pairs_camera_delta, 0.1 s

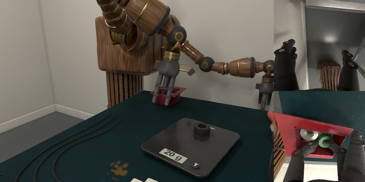R 108 18 825, -15 94 29, -26 25 -93, 7, tips 0 -10 144, 23 93 138, 0 14 146, -23 89 139. L 738 89 1209, 3 95 30, -55 27 -79, 126, tips 0 76 145, 23 -74 147, 0 -74 147, -23 -74 147. Camera 1077, -3 -95 -30

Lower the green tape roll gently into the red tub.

R: grip=-7 thumb thumb_x=+0 thumb_y=+2 thumb_z=-1 index index_x=+0 index_y=+2 index_z=-2 middle middle_x=+0 middle_y=-4 middle_z=-2 ring ring_x=+0 ring_y=+0 ring_z=+0 | L: position x=+0 y=+0 z=+0
